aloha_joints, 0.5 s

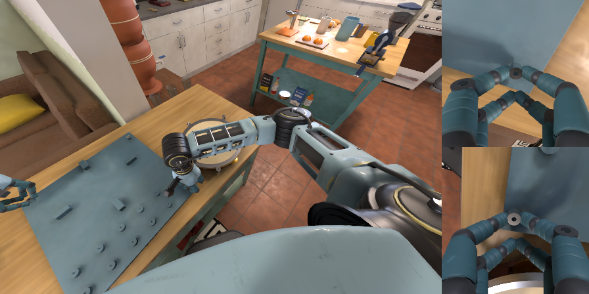R joints 70 16 -90 107 -110 90 -135, 350 23 29, 0 0 -100, 70 72 0, 9, tips 18 -14 130, 19 12 131, -19 6 128, -19 -5 128. L joints 94 71 -114 62 -79 73 136, 466 571 39, 0 0 -100, -84 55 0, 9, tips 18 13 130, 19 -12 130, -19 -5 128, -19 5 129. Torso joints 682. Base. Head -18 54. Camera 123 -19 552, 55 -18 -82, -30 -95 0
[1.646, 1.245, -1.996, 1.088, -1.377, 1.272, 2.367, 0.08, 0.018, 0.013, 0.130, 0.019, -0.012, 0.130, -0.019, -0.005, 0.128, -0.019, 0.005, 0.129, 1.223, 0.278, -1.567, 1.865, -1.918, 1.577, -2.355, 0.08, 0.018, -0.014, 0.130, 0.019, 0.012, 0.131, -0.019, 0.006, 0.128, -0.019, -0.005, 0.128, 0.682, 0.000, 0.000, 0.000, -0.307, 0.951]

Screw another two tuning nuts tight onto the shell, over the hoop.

[1.758, 1.173, -1.936, 1.348, -1.455, 1.400, 2.513, 0.00, 0.018, 0.003, 0.126, 0.019, 0.005, 0.122, -0.019, 0.009, 0.122, -0.019, -0.009, 0.122, 1.298, 0.318, -1.486, 1.880, -1.817, 1.644, -2.398, 0.00, 0.018, -0.004, 0.126, 0.019, -0.004, 0.124, -0.019, -0.003, 0.124, -0.019, 0.004, 0.124, 0.683, 0.000, 0.000, 0.000, -0.306, 0.951]
